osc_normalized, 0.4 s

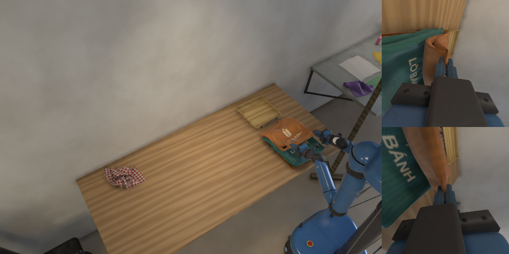R 534 -120 967, 91 0 -43, 43 0 91, 7. L 535 94 966, 90 -1 -43, 43 -1 90, 7. Base. Camera -229 1313 2741, 56 -32 -77, -53 -85 -3

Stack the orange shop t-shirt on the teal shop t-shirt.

[-0.210, 0.001, -0.208, 0.000, 0.031, -0.002, 0.90, -0.213, 0.004, -0.204, 0.002, 0.028, -0.001, 0.90, 0.000, 0.000, 0.000]
